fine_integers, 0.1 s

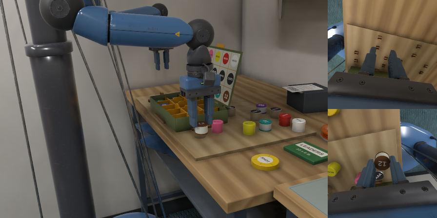R 236 -240 86, 0 0 -100, -100 -2 0, 34. L 309 325 135, 0 0 -100, 100 6 0, 29. Base. Camera -80 -958 376, 27 91 -31, 95 -31 -6
23579,-23974,8551,22401,-22026,5,3377,30883,32454,13543,21542,22867,-9,2937,0,0,0

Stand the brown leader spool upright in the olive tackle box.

23648,-20305,10630,22304,-22123,4,0,30877,32445,13553,21541,22866,-6,2937,-2,7,0
